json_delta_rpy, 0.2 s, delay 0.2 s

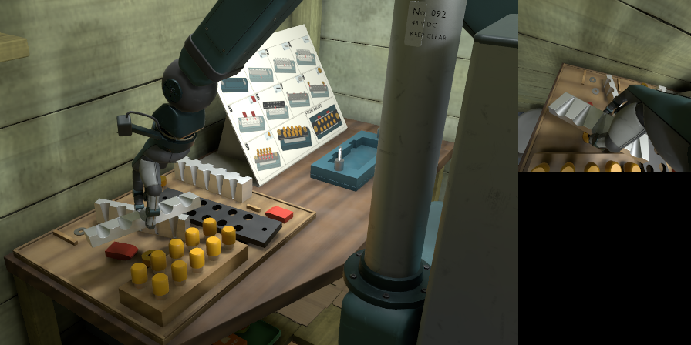R 3 594 91, -33 -14 -93, 41 87 -27, 23, tips 15 21 124, 15 73 125, 7 45 63. Base. Camera -468 41 515, 73 52 -44, 58 -81 1

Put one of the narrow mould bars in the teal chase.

{"arm": {"position": {"x": 12.4, "y": -32.7, "z": 5.9}, "rotation": {"roll": 2.1, "pitch": -3.4, "yaw": 5.0}, "grip": 0.08}}
